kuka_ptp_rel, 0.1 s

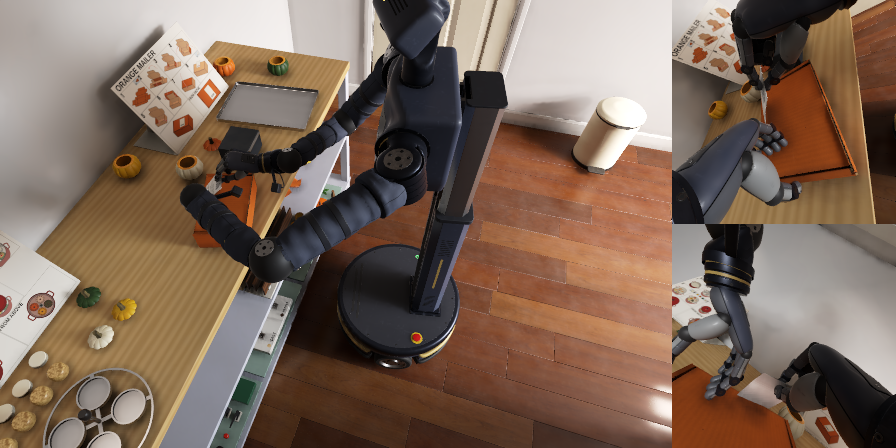R joints 31 9 -60 101 -41 -62 67, 592 57 1005, 74 10 -67, 66 9 74, 0, tips 16 41 124, 17 53 125, 7 45 63, -10 43 56, -22 42 51. L joints 78 42 -91 83 94 -53 -29, 590 172 941, -2 13 -99, -43 89 13, 55, tips 15 -12 124, 21 -82 125, 4 -82 125, -12 -83 122, -28 -85 109. Torso joints 755. Base. Camera 110 867 1951, 10 -58 -81, -99 -12 -3

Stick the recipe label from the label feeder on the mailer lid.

R: PTP_REL {A1 0.18, A2 -0.01, A3 0.19, A4 0.58, A5 0.49, A6 -0.40, A7 -0.65}
L: GRIP(58.4)
